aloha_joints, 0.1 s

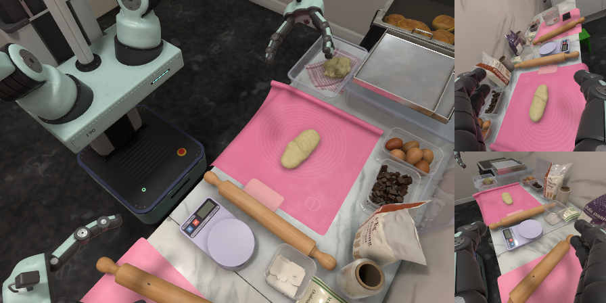R joints 28 30 -8 87 27 89 -56, 641 -363 283, 39 81 -43, 88 -47 -9, 145, tips 0 -85 177, 15 83 179, -15 83 179. L joints 27 24 -10 102 35 86 -94, 602 324 290, 44 -83 -35, -87 -28 -41, 145, tips 0 85 177, 15 -83 178, -15 -83 178. Torso joints 414. Camera 871 -312 852, -34 39 -85, 78 62 -2
[0.470, 0.423, -0.166, 1.774, 0.616, 1.499, -1.640, 0.95, 0.000, 0.085, 0.177, 0.015, -0.083, 0.178, -0.015, -0.083, 0.178, 0.488, 0.528, -0.145, 1.521, 0.477, 1.561, -0.975, 0.95, 0.000, -0.085, 0.177, 0.015, 0.083, 0.179, -0.015, 0.083, 0.179, 0.414]

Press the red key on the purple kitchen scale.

[0.364, 0.466, -0.199, 1.707, 0.576, 1.371, -1.481, 0.84, 0.000, 0.076, 0.177, 0.015, -0.073, 0.178, -0.015, -0.073, 0.178, 0.373, 0.487, -0.172, 1.606, 0.485, 1.349, -0.917, 0.85, 0.000, -0.076, 0.177, 0.015, 0.073, 0.179, -0.015, 0.073, 0.179, 0.414]
